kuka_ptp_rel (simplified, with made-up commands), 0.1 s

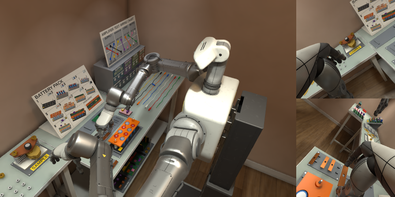R joints 73 32 -83 114 63 -44 16, 503 121 124, 1 2 -100, 7 100 2, 36, tips 13 14 134, 16 84 136, 7 47 71, -11 45 62. L joints -15 97 6 144 53 -58 64, 464 401 247, 0 0 -100, -100 0 0, 104, tips 9 10 133, 25 -112 135, 7 -113 135, -11 -113 131. Torso joints 753. Base. Camera -19 739 1013, 33 -71 -62, -89 -46 5

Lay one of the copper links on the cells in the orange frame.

R: PTP_REL {A1 -1.38, A2 2.73, A3 -0.25, A4 2.32, A5 -0.78, A6 0.37, A7 -0.60}
R: GRIP(20.9)
R: SET_thumb({thumb_x 0.2, thumb_y -1.0, thumb_z -0.2})
R: SET_middle({middle_x 0.0, middle_y 1.0, middle_z -0.8})
R: SET_ring({ring_x 0.0, ring_y 1.0, ring_z -0.9})
L: PTP_REL {A1 -0.04, A2 -0.03, A3 0.03, A4 -0.06, A5 0.03, A6 0.03, A7 -0.07}
